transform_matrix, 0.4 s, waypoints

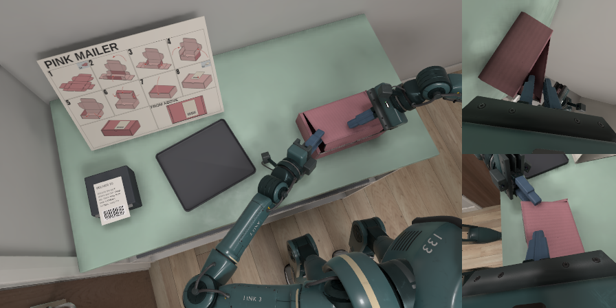R 443 13 121, 0 65 -76, 99 8 7, 0. L 438 107 92, 55 -82 -16, 32 2 95, 19. Base. Camera 188 422 958, 29 -7 -95, -25 -97 0
right matrix: -0.104 0.995 0.002 0.443 0.756 0.078 0.650 0.013 0.646 0.069 -0.760 0.121; gripper: 0.000
left matrix: 0.774 0.316 0.549 0.438 0.572 0.024 -0.820 0.107 -0.272 0.948 -0.162 0.092; gripper: 0.019
base: 0.000 0.000 0.000

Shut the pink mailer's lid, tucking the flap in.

right matrix: -0.091 0.996 -0.013 0.443 0.761 0.078 0.644 0.012 0.643 0.048 -0.765 0.114
left matrix: 0.773 0.317 0.549 0.423 0.572 0.023 -0.820 0.148 -0.272 0.948 -0.164 0.104; gripper: 0.028
